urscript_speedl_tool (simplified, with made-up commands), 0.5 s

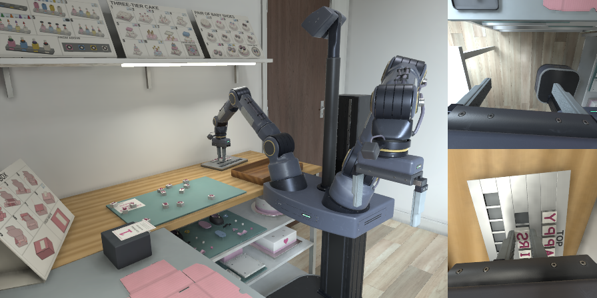R -31 490 1811, 1 100 0, -76 0 65, 25. L 324 287 599, 0 100 0, -58 0 82, 110. Base. Camera 1339, -1 23 97, 100 4 0

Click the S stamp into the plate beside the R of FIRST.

right: speedl(in_tool([0.000, 0.001, 0.028, 0.00, 0.00, 0.00]), a=5)
right: rq_move(255)
left: speedl(in_tool([0.000, -0.001, 0.000, 0.00, 0.00, 0.00]), a=5)
left: rq_move(0)
set_base([0.000, 0.000, 0.000])
